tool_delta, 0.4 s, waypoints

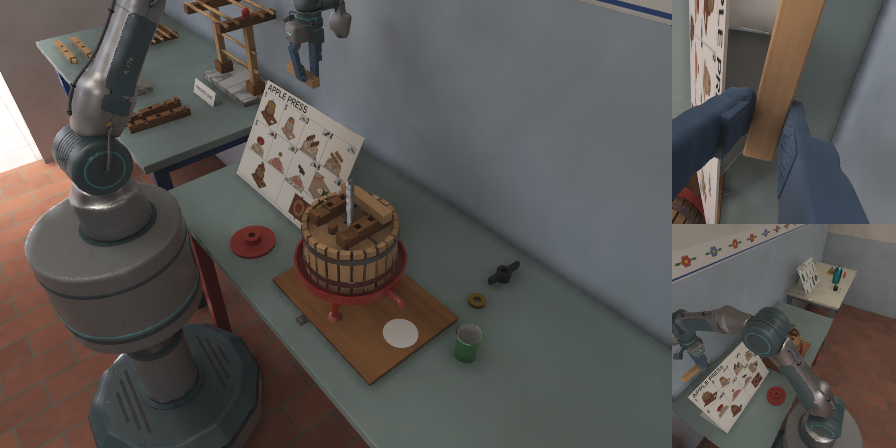R -76 594 1284, 1 100 1, 84 -1 55, 24. Base. Camera 904, -1 66 75, 100 2 0

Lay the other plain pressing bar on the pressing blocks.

R382389489503499498476 B500500500
